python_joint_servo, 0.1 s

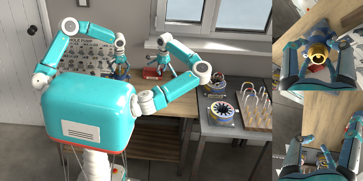R joints 94 74 -66 108 -72 98 -101, 437 -283 237, 1 1 -100, 92 -38 1, 28, tips 0 -21 124, 96 0 109, 0 21 123, -96 0 108. L joints 140 21 -117 86 -34 62 172, 416 -28 206, 1 1 -100, -32 95 0, 66, tips 0 40 123, 39 0 123, 0 -39 123, -39 0 123. Torso joints 324. Camera -933 -469 1247, 74 18 -65, 25 -97 2
right.servo_j([1.642, 1.299, -1.152, 1.893, -1.265, 1.706, -1.758])
right.gripper.move(0.028)
right.move_thumb(0.000, -0.021, 0.124)
right.move_index(0.096, 0.000, 0.109)
right.move_middle(0.000, 0.021, 0.123)
right.move_ring(-0.096, 0.000, 0.108)
left.servo_j([2.447, 0.374, -2.044, 1.506, -0.598, 1.075, 3.008])
left.gripper.move(0.066)
left.move_thumb(0.000, 0.040, 0.123)
left.move_index(0.039, 0.000, 0.123)
left.move_middle(0.000, -0.039, 0.123)
left.move_ring(-0.039, 0.000, 0.123)
torso.move(0.324)

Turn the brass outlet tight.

right.move_ring(-0.096, 0.000, 0.109)
left.servo_j([2.596, 0.270, -2.264, 1.501, -0.299, 0.987, 3.015])
left.move_thumb(0.000, 0.039, 0.123)
left.move_index(0.040, 0.000, 0.123)
left.move_ring(-0.040, 0.000, 0.123)
